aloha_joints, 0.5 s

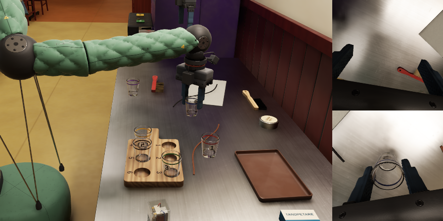R joints 16 51 -14 90 52 -95 -29, 705 -616 48, 0 0 -100, 61 -79 0, 47. L joints 67 8 -74 79 -115 97 -114, 816 -165 207, 0 0 -100, 0 -100 0, 110. Torso joints 871. Camera 337 -1609 516, 25 87 -43, 97 -26 3
[1.176, 0.137, -1.283, 1.377, -2.009, 1.700, -1.989, 1.00, 0.271, 0.889, -0.238, 1.573, 0.906, -1.653, -0.501, 0.43, 0.871]

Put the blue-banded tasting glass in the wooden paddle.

[1.175, 0.138, -1.283, 1.380, -2.009, 1.700, -1.987, 1.00, 0.223, 0.991, -0.131, 1.644, 1.003, -1.718, -0.519, 0.33, 0.872]
